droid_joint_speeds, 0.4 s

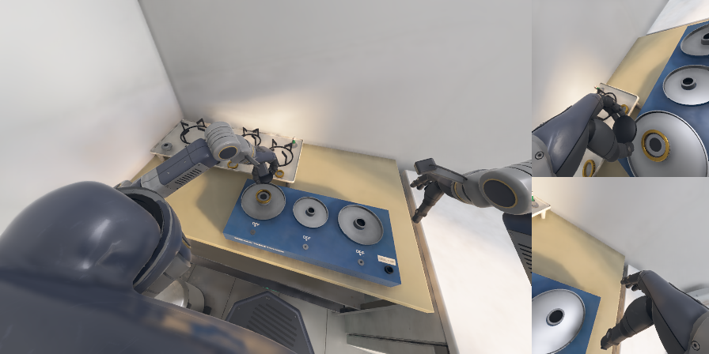R joints 46 67 -61 108 45 -97 41, 514 -198 209, 0 0 -100, 100 0 0, 96, tips 15 -12 123, 21 106 124, 4 106 125, -13 107 122, -28 104 102. L joints 72 60 -77 121 54 -79 21, 445 223 152, 3 0 -100, -95 30 -3, 48, tips 15 -14 124, 24 -77 126, 6 -77 125, -10 -43 56, -22 -42 51. Torso joints 634. Base. Head 28 50. Camera 101 37 611, 56 30 -77, 47 -88 0

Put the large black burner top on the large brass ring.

[0.00, 0.00, 0.00, -0.01, 0.00, 0.00, 0.00, 0.00, 0.000, 0.000, 0.000, 0.000, 0.000, 0.000, 0.000, 0.000, 0.000, 0.000, 0.000, 0.000, 0.000, 0.000, 0.000, 0.21, -0.15, -0.23, 0.35, -0.18, -0.06, 0.14, 0.65, 0.000, 0.000, 0.000, 0.000, 0.000, 0.000, 0.000, 0.000, 0.000, 0.000, 0.000, 0.000, 0.000, 0.000, 0.000, -0.002, 0.000, 0.000, 0.000, 0.00, 0.00]
